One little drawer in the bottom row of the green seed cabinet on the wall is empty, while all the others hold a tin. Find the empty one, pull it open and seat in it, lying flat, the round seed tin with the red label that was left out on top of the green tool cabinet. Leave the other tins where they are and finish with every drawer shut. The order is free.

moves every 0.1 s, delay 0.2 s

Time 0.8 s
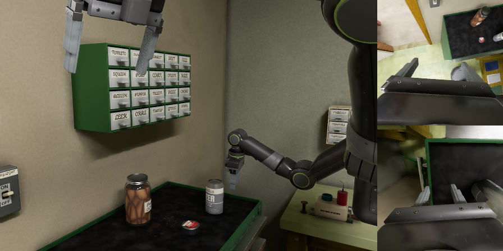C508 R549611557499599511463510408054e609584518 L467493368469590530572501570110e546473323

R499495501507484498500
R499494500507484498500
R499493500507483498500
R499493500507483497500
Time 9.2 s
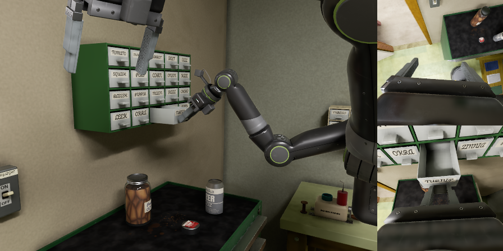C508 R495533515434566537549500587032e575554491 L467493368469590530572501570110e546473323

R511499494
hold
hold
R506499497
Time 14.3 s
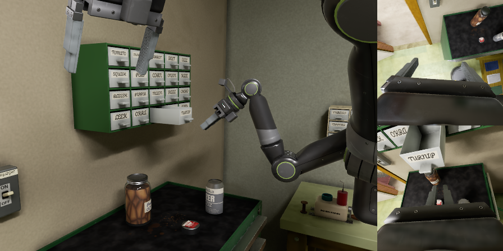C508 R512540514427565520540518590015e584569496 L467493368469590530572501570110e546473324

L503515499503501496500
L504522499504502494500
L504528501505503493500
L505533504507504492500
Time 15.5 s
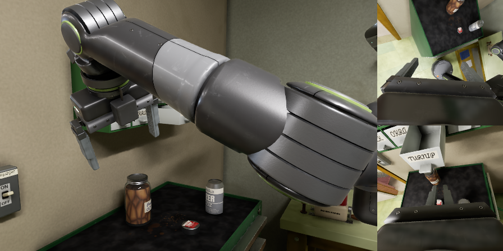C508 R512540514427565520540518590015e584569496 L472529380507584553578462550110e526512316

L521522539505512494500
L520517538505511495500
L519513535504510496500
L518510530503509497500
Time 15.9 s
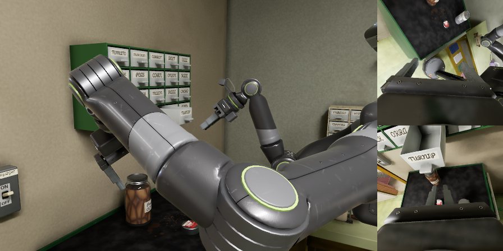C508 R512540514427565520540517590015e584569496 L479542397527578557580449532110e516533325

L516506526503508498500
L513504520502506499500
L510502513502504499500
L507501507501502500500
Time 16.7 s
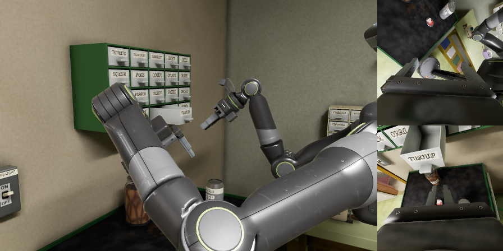C508 R512540514427565520540518590015e584569496 L488548415541572556581443514110e508549341

L501501502500500500478
L498510508501501502500
L494519515502501504500
L491527523503502506500
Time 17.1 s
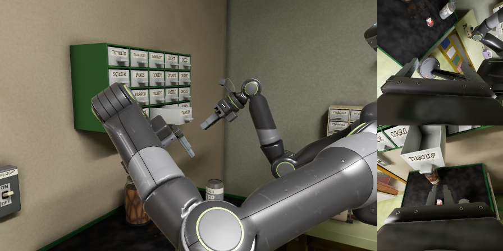C508 R512540514427565520540518590015e584569496 L488548415541572555581443514110e508549341

L490533529504503508500
L491537533504503509500
L492538535503503509500
L495538536503503509500
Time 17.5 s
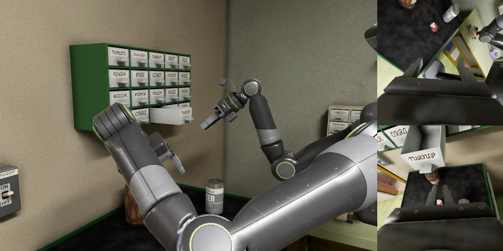C508 R512540514427565520540518590015e584569496 L484559424537573557586449508088e508559350

L498538537502503509500
L501538537502504510500
L503536538502504510500
L506535539501504510500
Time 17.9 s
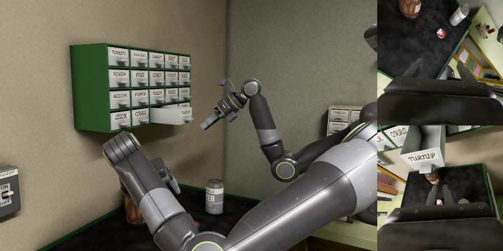C508 R512540514427565520540518590015e584569496 L481577440531575559592461502088e510573364

L510534540500505510500
L513533540500506510500
L516531539500506510500
L519529539499506510500
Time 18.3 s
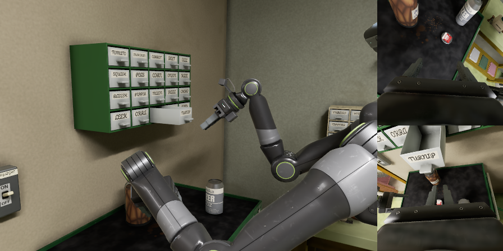C508 R512540514427565520540518590015e584569496 L483593457524578558597475494088e517584381

L521527539499506510500
L523524538499507509500
L524521534499507509500
L521515527499505508500
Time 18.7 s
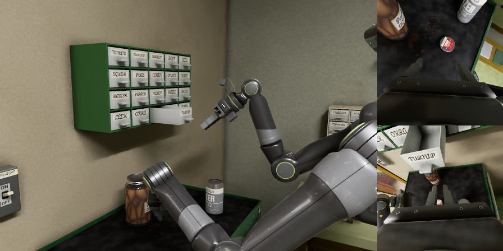C508 R512540514427565520540518590015e583569496 L490607475518581556598489485088e528593397

L517510519499504505500
L510504509
L503500502500501501500
hold
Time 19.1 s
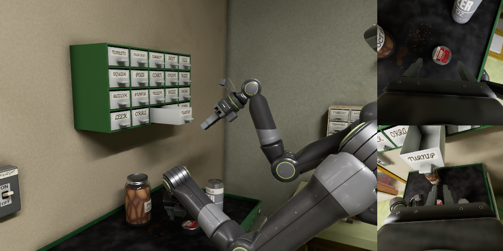C508 R512540514427565520540518590015e583569495 L499614487514584553597499476088e538597409

hold
hold
hold
L503498500
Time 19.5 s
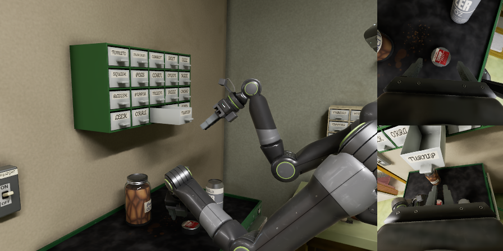C508 R512540514427565520540518590015e583569495 L499615488514584553597500475088e538597410

hold
hold
L502500500
L504508506
L506516512
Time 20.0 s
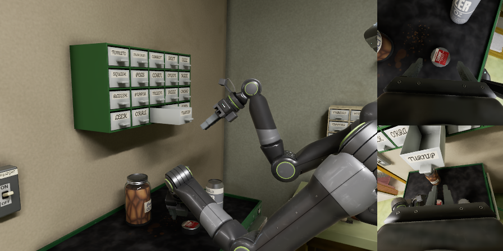C508 R512540514427565520540518590015e583569495 L499614488514584553597500475088e539597410

L507519514
L506517512
L505514509
L503510506
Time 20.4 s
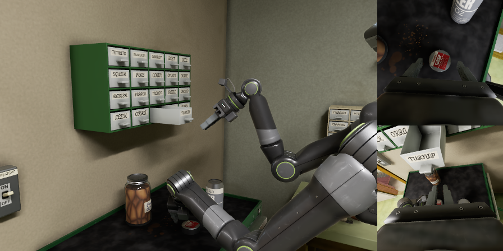C508 R512540514427565520540518590015e583569495 L500619491514584553597500475088e541597412

L502505503
hold
hold
L502498500500499500470
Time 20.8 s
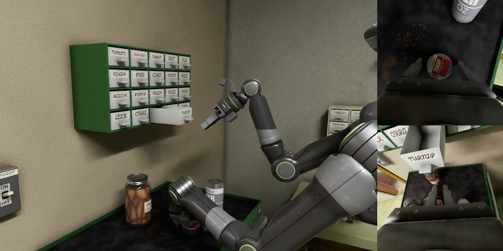C508 R512540514427565520540518590015e583569495 L502625495514584553597500475088e543598414

hold
hold
hold
hold
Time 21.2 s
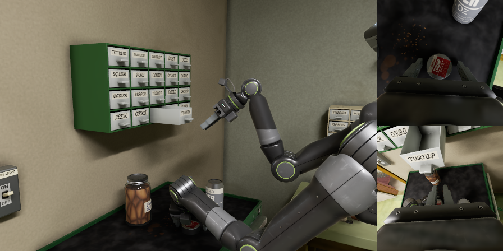C508 R512540514427565520540518590015e583569495 L502625495513584553597500476088e544598414

hold
hold
hold
L501499499500500500495
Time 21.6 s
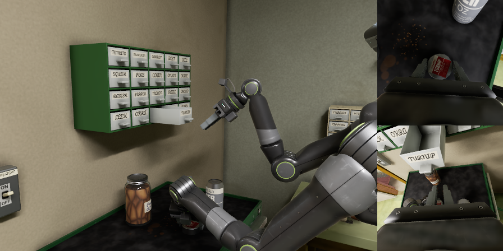C508 R512540514427565520540518590015e583569495 L502625495513584553597500476062e544598414

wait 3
L501488500
L500475500
L496463497502497501500
L492456492505494501500
L490450489506492500500
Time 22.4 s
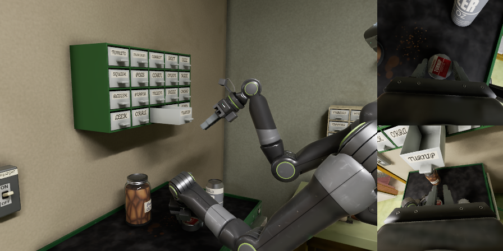C508 R512540514427565520540518590015e583569495 L501620495513584553597500476062e542597415

L490447487507492499500
L494446486507493499500
L498447485507494500500
L501447485506495499500
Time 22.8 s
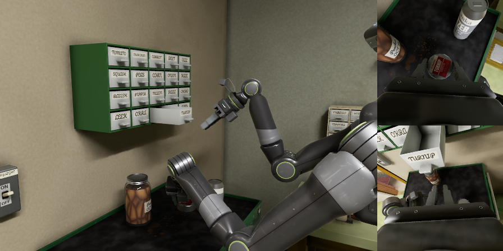C508 R512540514427565520540518590015e583569495 L497599491507579561599502487062e535594411

L504447484505497498500
L505447485504499498500
L505447487502501498500
L503446490500502497500
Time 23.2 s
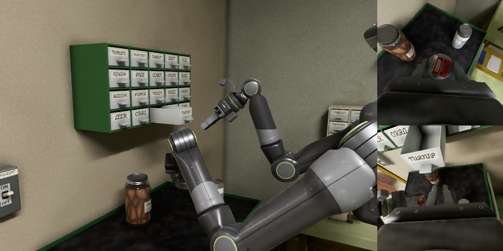C508 R512540514427565520540518590015e583569495 L496576484503573568600501495062e525588405

L500446493499504496500
L496447498499505494500
L493446503499504494500
L490447508500503494500
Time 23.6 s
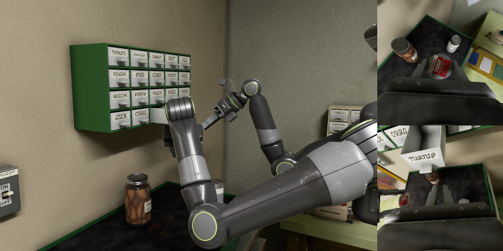C508 R512540514427565520540518590015e583569496 L497553479508572569600496492062e513572404

L489449513501503494500
L488452519501502494500
L487454525501500495500
L488461534500497496500
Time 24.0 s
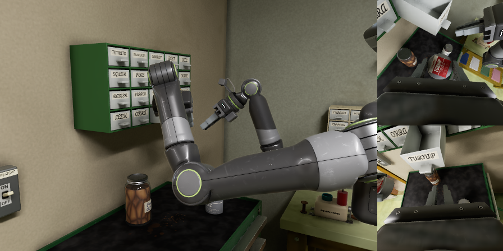C508 R512540514427565520540518590015e583569496 L492533482518571568598487487062e505550410

L490469541498495497500
L493481548495493500500
L497493550492491504500
L502504545490491507500
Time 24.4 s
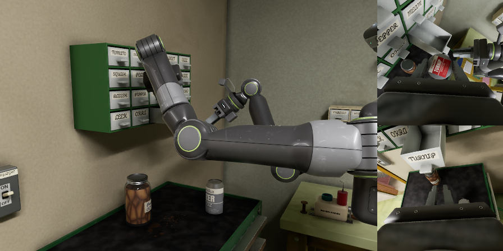C508 R512540514427565520540517590015e583569495 L486514494524569568597479487062e507528423

L505510536490492508500
L505511524492494508500
L504508513494496507500
L503505505
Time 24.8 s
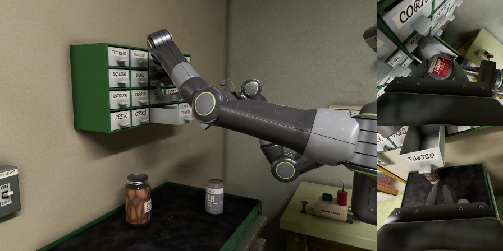C508 R512540515427565520540518590015e583569495 L485513516511580560599484503062e518511438

hold
hold
hold
hold
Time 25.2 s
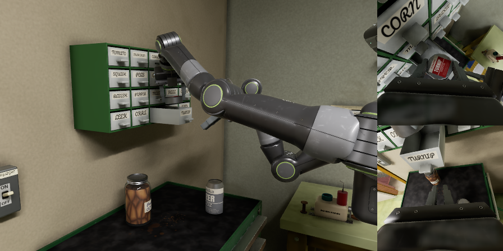C508 R512540514427565520540518590015e583569495 L485515520504583555599490507062e522508441

hold
L504500498
L505500497
hold
hold
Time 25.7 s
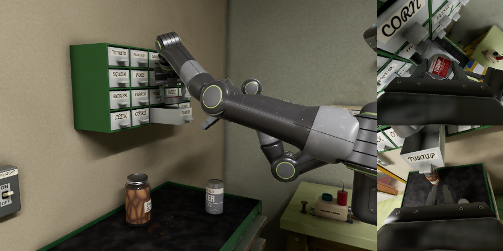C508 R512540514427565520540518590015e583569495 L485515520504583556599490507062e522509441

L503507500500502500500
L503514502500504501500
L501518504500506503500
L500517504500507505500
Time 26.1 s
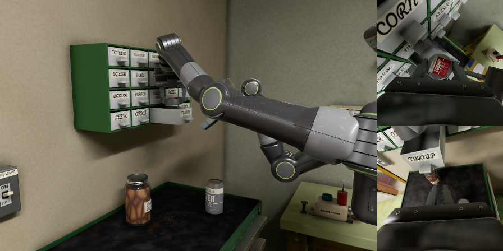C508 R512540514427565520540518590015e583569495 L486516520505583555599490506062e522510441

L500517504500508505500
L500516504500508506500
L501515503500508506500
L501515502501507505500
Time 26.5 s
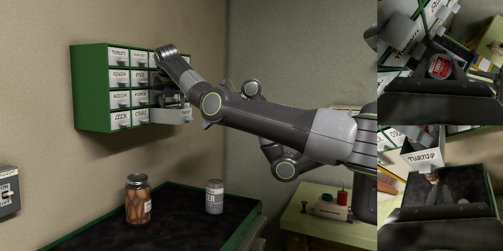C508 R512540514427565520540518590015e583569495 L484525523506584555600497494062e522513442

L501511501501505504500
L502507500500503503500
L503505500500502502500
L503504499501502501500
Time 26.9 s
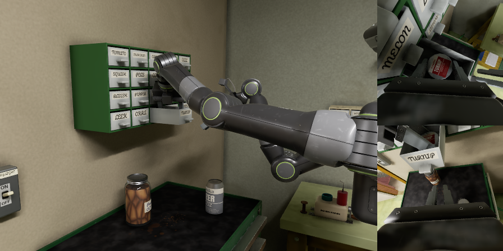C508 R512540514427565520540518590015e583569495 L483530525505584555599504484062e523516443

hold
hold
hold
L503502498499500500510
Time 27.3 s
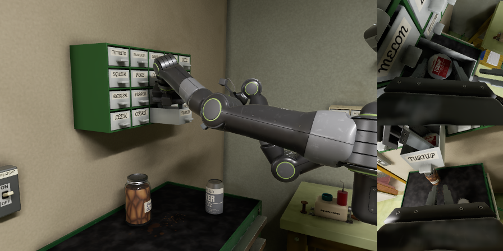C508 R512540514427565520540518590015e583569495 L483531526505583555598506482062e523517443

L503502498499500500508
hold
hold
hold
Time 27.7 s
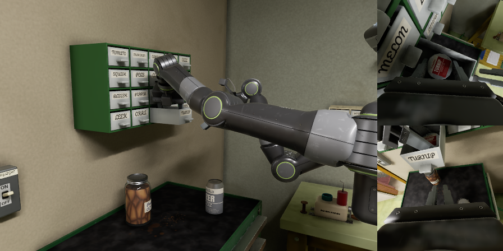C508 R512540514427565520540518590015e583569495 L483531526505583555598505482062e523516443

hold
L504496495
L503492492
L502489490
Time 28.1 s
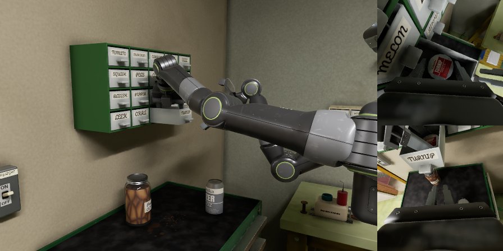C508 R512540514427565520540518590015e583569495 L483532526505584555598505482070e523516443

L502488490
L503486488
L503483485
L503481483
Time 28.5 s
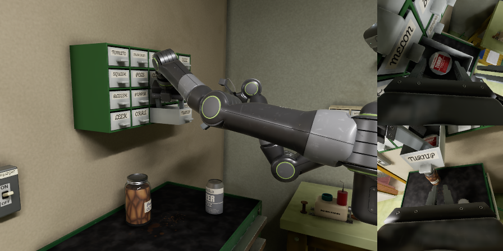C508 R512540514427565520540518590015e583569495 L483528523505584555598505482070e522515442

L503480481
L503480480501500499500
L504481480502500498500
L504480478505499496500
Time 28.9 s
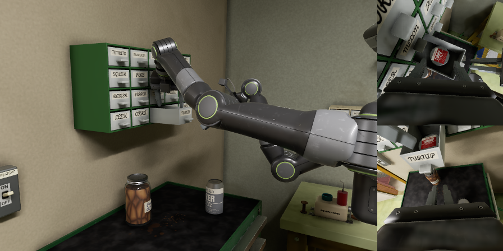C508 R512540514427565520540518590015e583569495 L483519516505583555598506482070e519515439

L504479474509498495500
L503478466511498494540
L503479458512498494500
L502480455511498494500
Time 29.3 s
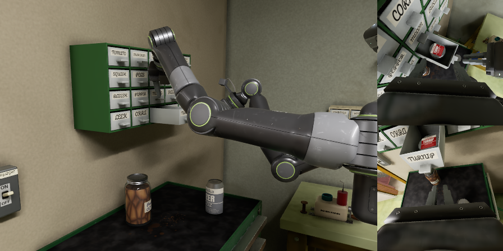C508 R512540514427565520540518590015e583569495 L484510505509577563599501485070e514519433

L502483457509498495500
L503486463507498496500
L503489471505499497500
L503493482503500498500
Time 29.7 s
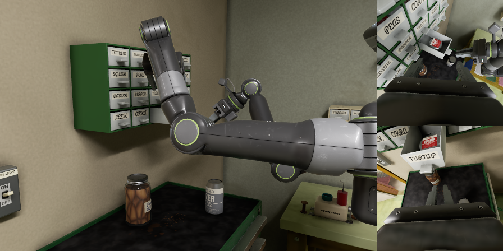C508 R512540514427565520540518590015e583569495 L483502486512566574599496488093e504526417

L503497493
hold
L502499501500500500500
hold
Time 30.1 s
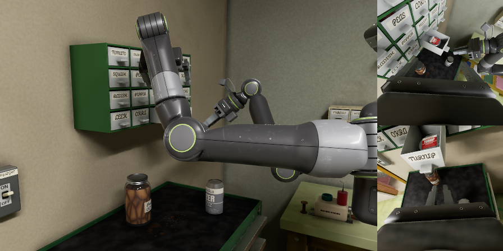C508 R512540514427565520540518590015e584569496 L484500480513563577599494488110e501528409

R500494497501501499500
R497484495503502498500
R491477493505502496500
R484474493506503495500
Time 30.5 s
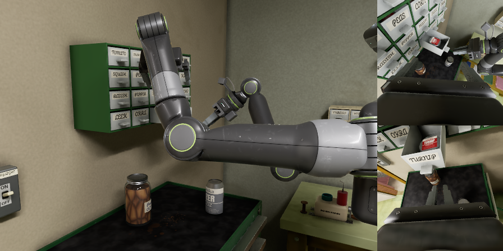C508 R511538514428566521541516590015e583568495 L484500480513563577599494488110e501528409

R481477496506504494500
R481485500506504495500
R483492504505503497500
R486497507503502499500
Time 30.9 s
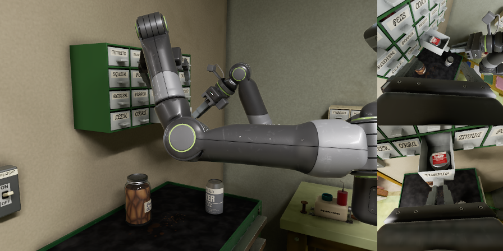C508 R503528511435569530546505589015e576555493 L483500480513563577599494489110e501528409

R486499510502501501500
R483499512502500503500
R478499514502500504500
R473499516502500504500
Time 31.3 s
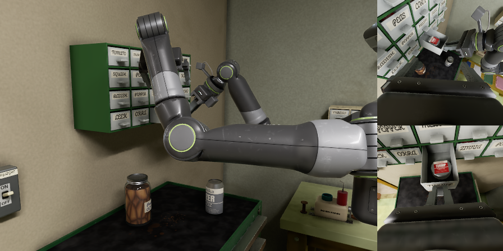C508 R495528515437569535549500587015e574549492 L484500480513563577599494488110e501528409

R471499517502500504500 L502499500
R471499517503500505500
R475499515503499505500
R480499512502499504500
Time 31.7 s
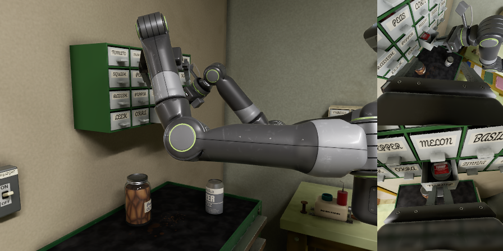C508 R483527522433564538549500587015e573543495 L484500480513563577599494489110e501528409

R487499508501500503500
R493499505
R497499503
R498499502500500501500
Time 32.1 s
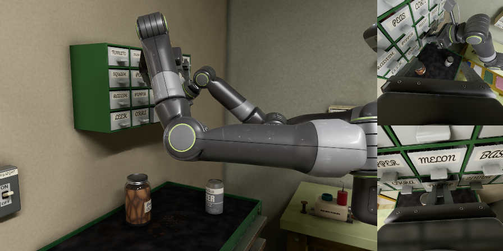C508 R474528527430560539549500587015e573536497 L484500480513563577599494488110e501528409

R498499502
R499499502501500501500
R499499502
R499500502
